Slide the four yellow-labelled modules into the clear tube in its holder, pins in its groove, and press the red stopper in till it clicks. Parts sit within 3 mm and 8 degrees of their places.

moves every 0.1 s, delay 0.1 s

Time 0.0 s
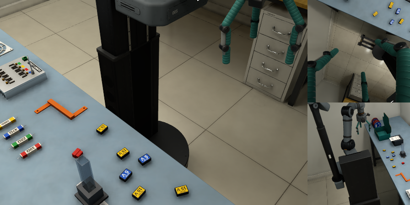C542 R554593392510599496407508463128e536508452

hold
B498500495
B494500482
B489500465
B485500450
B481499440
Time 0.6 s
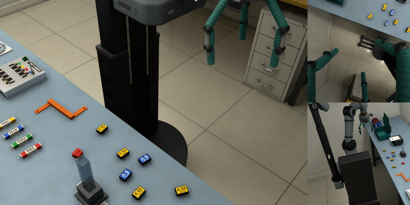C542 R539593389510599495404508472128e528508451

B479498435
B480497435
B482496440
B486496451
B490497466
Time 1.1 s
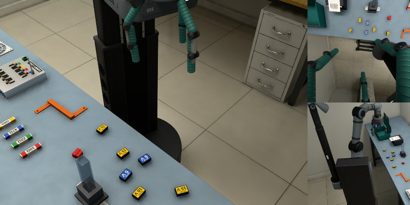C542 R501593387509599493401509495128e505508450

B495499483
hold
hold
hold
hold
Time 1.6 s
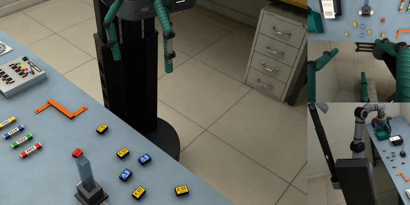C542 R497593387508599492400508498128e502508450

hold
hold
hold
hold
R499501499500499500500
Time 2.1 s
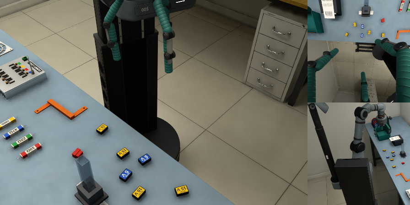C542 R497593388508599492400508498128e502508450

R498502497500497501500
R496505493500493501500
R493509489500488502500e491503487
R490513485499483503500e488503483
R487515482499479504500e486505481
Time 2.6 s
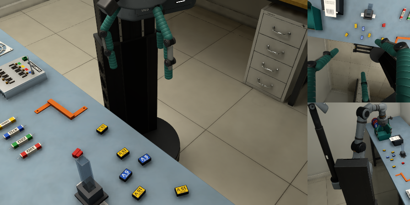C542 R494597383506600493402505480128e499510445

R486518481499476504500e484507478
R486520480499474504500e483508477
R485521480500472504500e482508477
R484522482500471504500e482509478
R484522483499471504500e482509481
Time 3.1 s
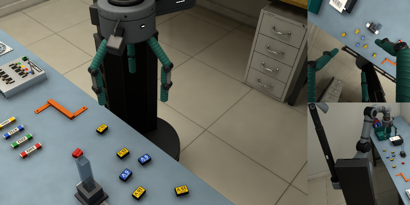C542 R486608372501600496425498434128e489515431

R486522486499472504500e483509484
R487521489500473504500e484509486
R489519491500475503500e486509488
R491517493500479502500e488507491
R493514495499483502500e490506494
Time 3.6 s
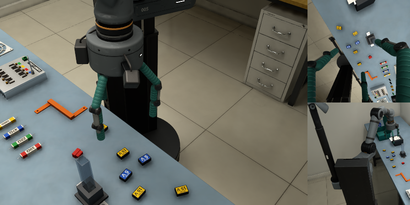C542 R480619366496600496466495406128e482520423

R495510497499486502500e493505496
R497507499500491501500e495503498
hold
hold
R500500500
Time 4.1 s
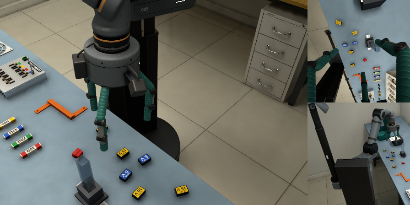C542 R478622366495600495480494402128e479521422

R500500500500500500500
hold
R499502501500498500460
R499505504500493500460
R498510508500486501460
R496517513500477503460
R495523517501470503460
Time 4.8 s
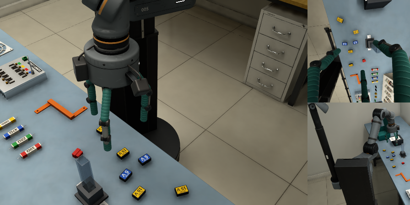C542 R477626368495600494495494400109e479521423

R495528518501467503460
R495530517501468504460
R497531516502468504460
R498532514502467504463
R498534512502467504500
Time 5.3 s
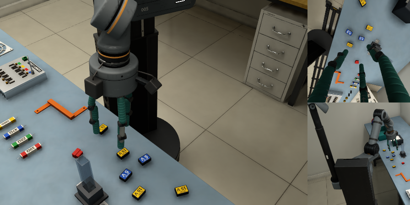C542 R475642377492599492555498416063e478524420

R499533508502468503500
R500532505502467504500
R500527503502471504500
R501521501501477503500
R501513499501484502500
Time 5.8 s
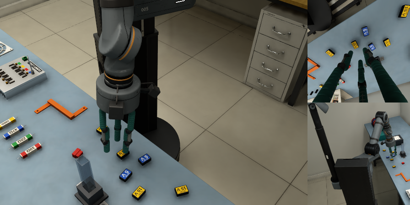C542 R475658380490599491592506461040e479533413

R501507500501491501500
R500503499
hold
hold
R500500500500500500500
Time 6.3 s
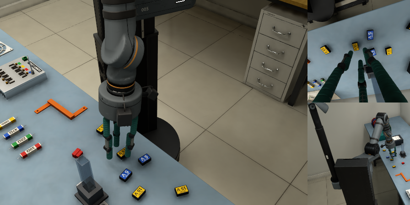C542 R475661380490599491596507473040e479534411

hold
hold
R499503501
R497507502500499500500
R496511503
R497513502500499500500
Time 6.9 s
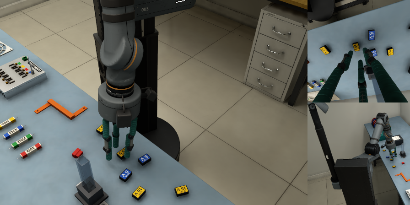C542 R474664381490599491596507474040e478537410

R499512501
R499511501
R500508500
R500506499
hold
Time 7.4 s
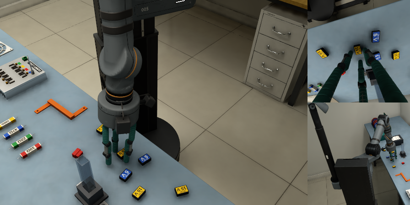C542 R473670381490599490596507474040e478541409

hold
hold
R500500500500500500460
hold
hold
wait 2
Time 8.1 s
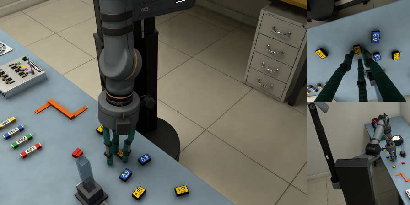C542 R473670381490599490596507474025e478541409

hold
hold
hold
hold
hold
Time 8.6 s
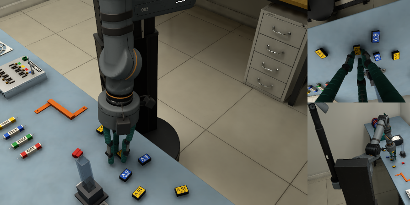C542 R473670381490599490596507474024e478541409

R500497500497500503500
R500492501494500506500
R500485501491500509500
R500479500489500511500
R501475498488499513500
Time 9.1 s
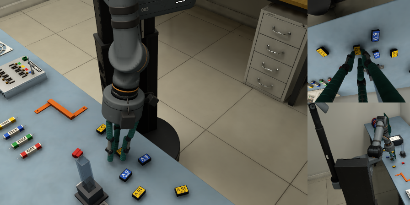C542 R473665381480596480595515473025e480540420

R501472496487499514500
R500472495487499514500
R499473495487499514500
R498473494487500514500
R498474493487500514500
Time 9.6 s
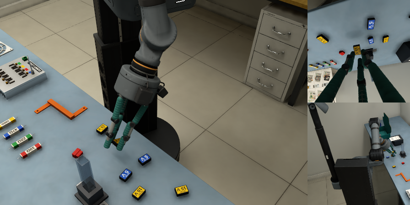C542 R472650379458580457590531469024e489538433

R497475491487500514500
R497475490487499514500
R496476489487499514500
R495478489487500514500
R494479488487500514500
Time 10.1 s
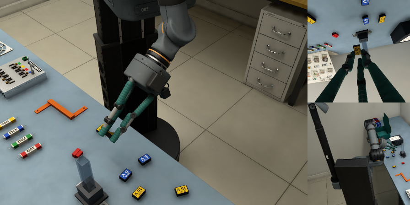C542 R471636373442555440581543461024e498543436

R493480486487499514500
R492481484487499514500
R491483483487500514500
R491485482487500514500
R490488481487499515500
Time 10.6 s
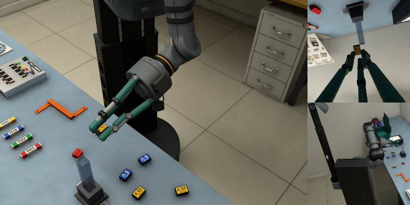C542 R467625365432523430569551449024e503555430

R489493480487499515500
R489498481487499514500
R492502485489499511500
R494505490493500508500
R496505495496500505500
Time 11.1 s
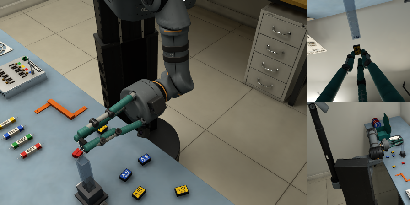C542 R463623355431490428558553438024e502575421

R498504498
R499502499
R499500500500500500500
R499500500
hold
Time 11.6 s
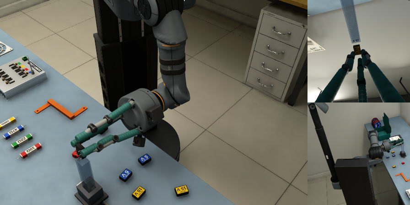C542 R462624354432486428557553437024e502578421

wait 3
R500501499501500500500
R501503498502500498500
R501505499502500497500
R501506499
R500505499501500500500
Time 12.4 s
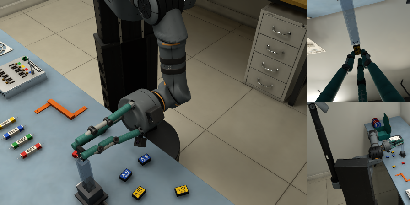C542 R462626354432490428558553438024e502577421

R500505500
R500505500
R500505500
R500505500
R500505500
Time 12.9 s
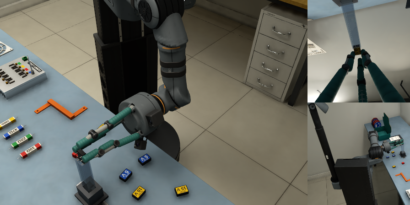C542 R462629353432490428558553438024e502580420

R500505500
R500505500
R500504500500500500516
R500502500
hold
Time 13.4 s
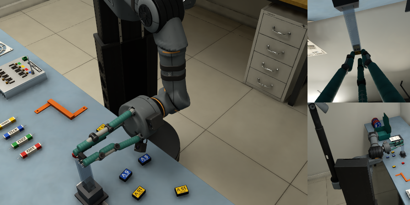C542 R462631353432490428558553438031e502582420

hold
hold
hold
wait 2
R502499502503500497500
R505498503506499494500
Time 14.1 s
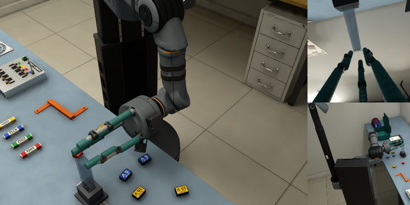C542 R462631354431492428558553439040e503580420

R510498505510499491500
R513498507513500489500
R517500507514499487500
R519503506514499487500
R520507504514500487500
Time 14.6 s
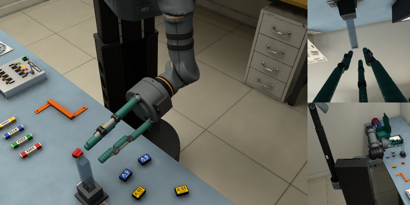C542 R470631357435523428571553453040e504559426

R520510500514500487500
R518513497514499487500
R515515496515499487500
R514517495515499487500
R513518494514499487500
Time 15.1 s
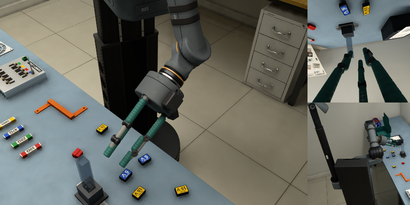C542 R479638356445556438583546467040e500547426

R511519493514499487500
R510519493514499487500
R509520493514499487500
R508521492514499487500
R506522493514499487500
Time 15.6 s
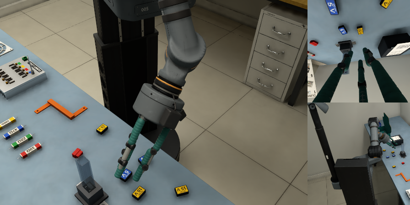C542 R484649353461581456592533478040e495544418

R505523494514499487500
R504521495514499487500
R502520496514499487500
R500516497513499487500
R499513498513499487500
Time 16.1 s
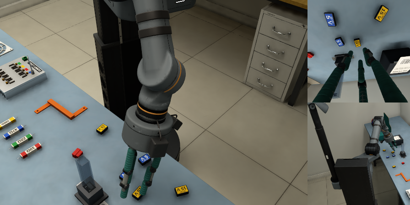C542 R486660350482596480598515486040e489547406

R500507499509499490500
R501504500505499495500
R501501501501499498500
hold
hold
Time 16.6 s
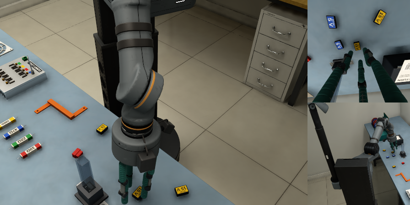C542 R487662350492599488599507488040e485551403

hold
hold
hold
R500504500
R500509500501501500500
R500513499
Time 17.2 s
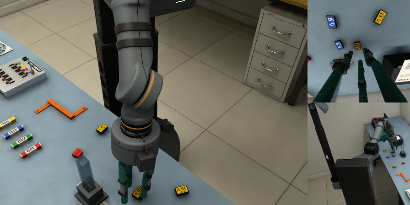C542 R486663350492599488599507488040e485553402

R500514499
R500512500
R500509500
R500505500
hold
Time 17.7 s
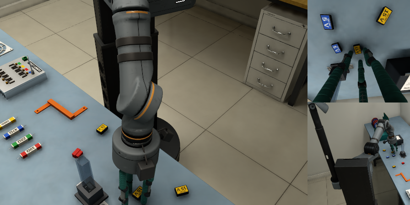C542 R486670350492599489599507487040e485557401

hold
R500500500499500500460
hold
R500500500500500500500
hold
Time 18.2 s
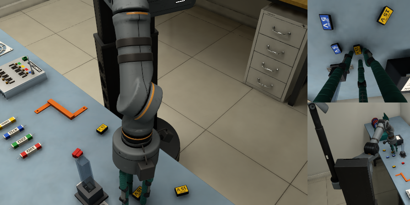C542 R486670350492599488599507487030e485557401

hold
hold
hold
hold
hold
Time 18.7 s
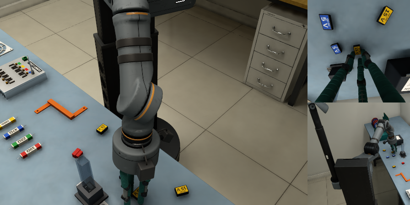C542 R486670350492599489599507487024e485557401

hold
R500497500497500503500
R500492501494500506500
R500485502491501510500
R500479502488501512500e515483517
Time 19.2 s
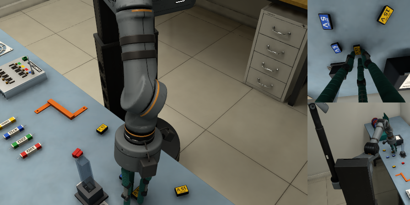C542 R486667350486597482598512486024e489552404

R499476502487501513500e514485521
R497474502486501513500
R497473501486501513500
R496473501486501513500
R495474501486501513500
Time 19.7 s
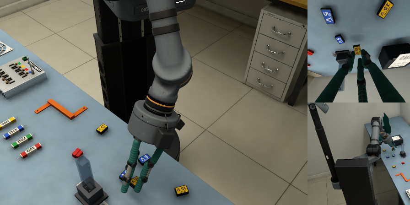C542 R485654351465584459593530480024e495546415

R494475501486501513500
R493476501486501513500
R492476501486501513500
R490477502486501513500
R489477502486501513500
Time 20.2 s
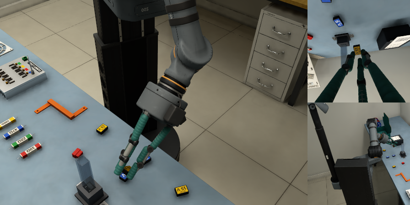C542 R482640351447560440585543469024e501547423

R488477502486501514500
R487479502486501514500
R486481502486501513500
R483482502486501513500
R481484503486501514500
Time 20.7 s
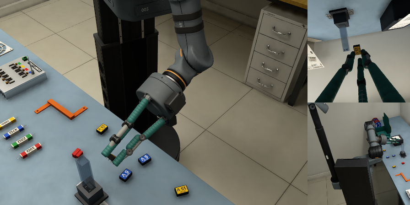C542 R475628352436529428573552456024e505555424

R479487503486501514500
R478492502487501514500
R478498502487502513500
R482503502489501510500
R488506502492501508500
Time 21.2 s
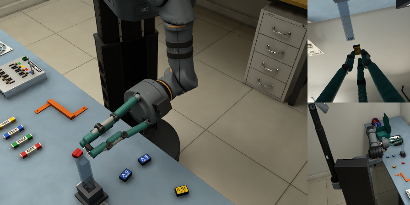C542 R464623353433495426560554441024e504572420

R493505502496501505500
R497503501
R498501500500500500500
hold
R500500500
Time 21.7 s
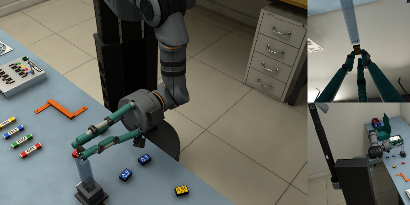C542 R462625354433487427557554438024e503578419

hold
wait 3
R500501500
R500503500499500501500
R500504500
R500504500
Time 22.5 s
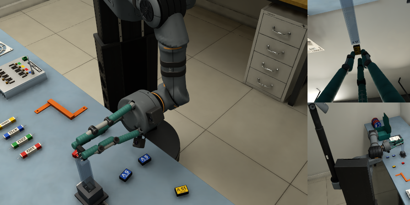C542 R462626354433486427556554437024e503580418

R500504500
R500505500
R500505500
R500505500
R500505500
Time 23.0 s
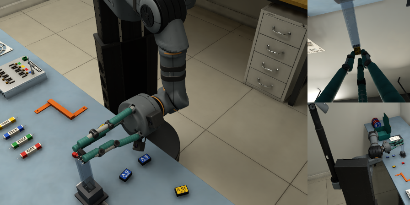C542 R462628354433485427556554437024e503582418

R500505500
R500505500
R500505500
R500504500500500500516
hold
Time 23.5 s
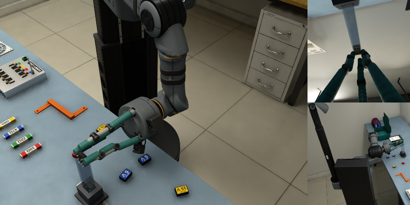C542 R462631354433485427556554437024e504585418

hold
hold
hold
hold
hold
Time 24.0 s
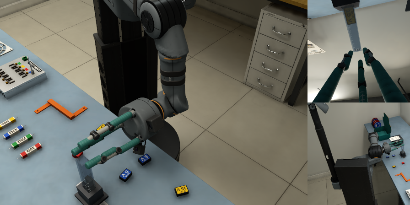C542 R462631354433485427556554437040e504585418

hold
R503499502502501497500
R507498503504502493500
R513497505506504489500
R518498508508505486500
R524500508509505484500
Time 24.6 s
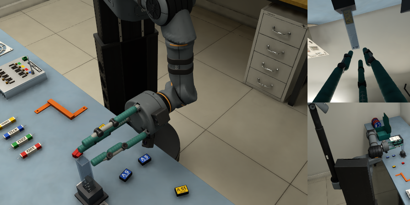C542 R467630356429502430561550439040e508573421

R526502507509506483500
R527504505509506484500
R528506503509505484500
R526508501509505484500
R525509500509506484500
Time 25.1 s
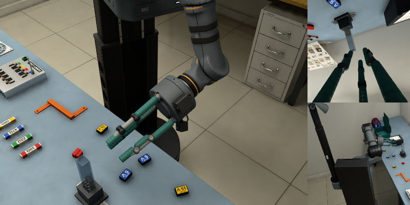C542 R482633359428535441569541440040e513557425

R524510499509506484500
R525512498509505484500
R524514498509505484500
R524515497508505484500
R523516496508504484500
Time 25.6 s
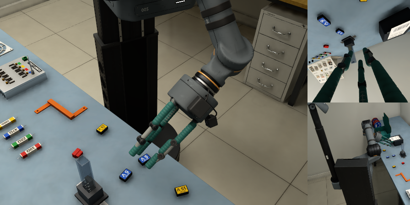C542 R495640358437564457573530439040e513552422

R522517495509504484500
R520518495509505484500
R520520495509505484500
R519521495509505484500
R517522496508505484500
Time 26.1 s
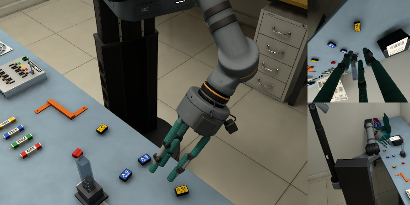C542 R507650356455586475574520436040e512554414

R513523496508505483500
R509523496509505483500
R505519497509504484500
R502515499508504485500
R500509500505503489500
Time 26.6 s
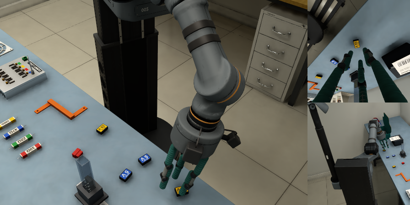C542 R512661354481598493572509431040e504560406

R499504500502502494500
R500501500501501497500
hold
hold
hold
